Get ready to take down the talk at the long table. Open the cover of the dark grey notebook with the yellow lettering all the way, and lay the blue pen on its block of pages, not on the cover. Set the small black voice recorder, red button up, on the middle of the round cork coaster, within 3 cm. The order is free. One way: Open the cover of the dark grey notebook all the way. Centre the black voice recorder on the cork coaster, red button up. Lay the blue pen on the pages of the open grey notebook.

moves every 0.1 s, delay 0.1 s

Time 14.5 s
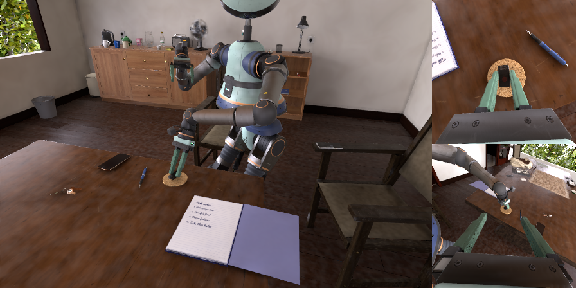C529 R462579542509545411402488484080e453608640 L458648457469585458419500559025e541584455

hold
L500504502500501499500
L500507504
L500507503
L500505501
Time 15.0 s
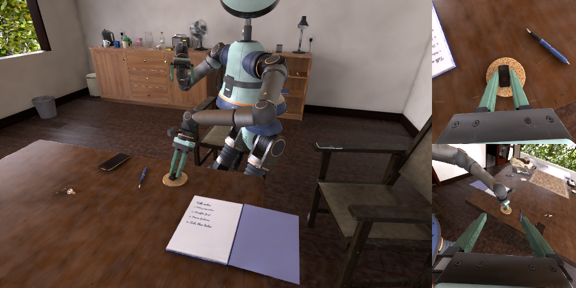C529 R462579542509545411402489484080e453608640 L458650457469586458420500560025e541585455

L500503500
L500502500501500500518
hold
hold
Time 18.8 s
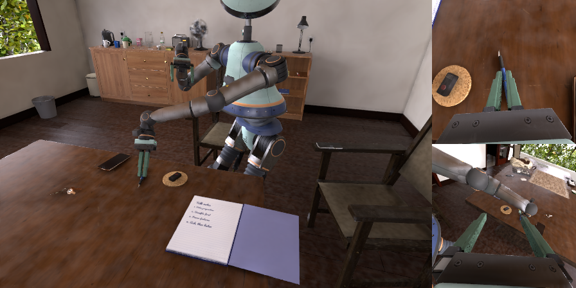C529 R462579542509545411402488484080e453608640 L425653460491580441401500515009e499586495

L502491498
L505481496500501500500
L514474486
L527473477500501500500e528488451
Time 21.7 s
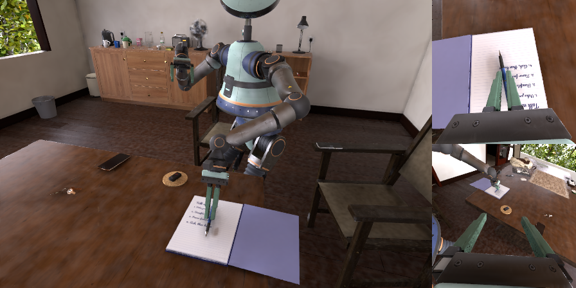C529 R462579542509545411402488484080e453608640 L492649398484580443404500528009e567576450

hold
L499502500500501500518
hold
L500502500500500500500
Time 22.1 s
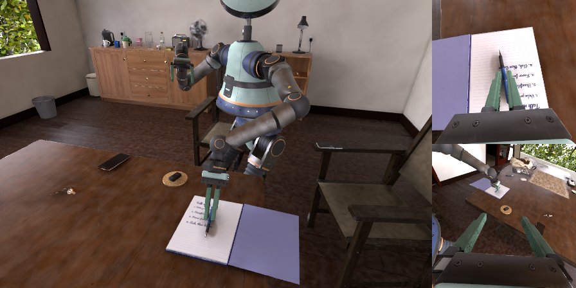C529 R462579542509545411402488484080e453608640 L492650398483580443404500528016e566576450

hold
hold
hold
L501486502
L503471506500500500535
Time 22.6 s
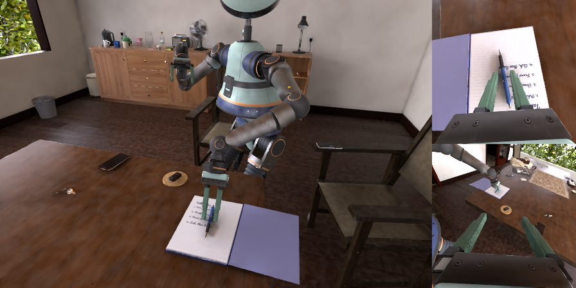C529 R462579542509545411402489484080e453608640 L492650398483580442404500528027e566576450

L507459513
L511452520500500500540
L515451526501500500538
L517455529
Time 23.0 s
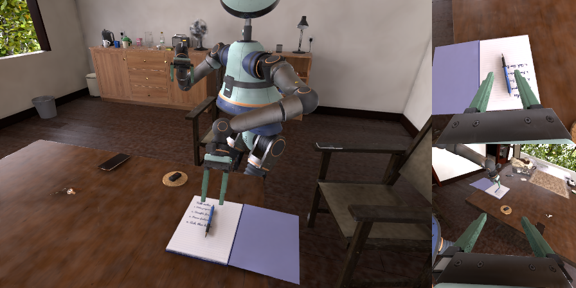C529 R462579542509545411402489484080e453608640 L495634403483580442404500529051e574570449

L515467526500499500500
L512478521
L506490511
hold
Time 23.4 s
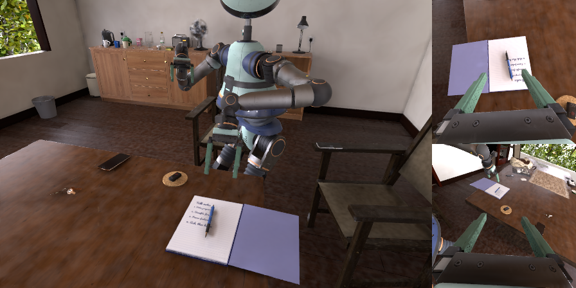C529 R462579542509545411402489484080e453608640 L502618414483580442404500528080e583565451

L500500500
hold
hold
hold
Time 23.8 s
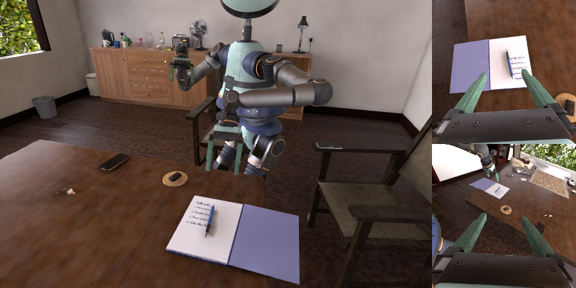C529 R462579542509545411402489484080e453608640 L502618415483580442404500528080e583565451

hold
hold
hold
hold
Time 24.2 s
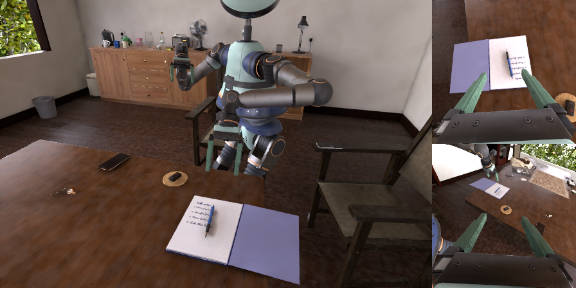C529 R462579542509545411402488484080e453608640 L502618415483580442404500528080e583565451

done
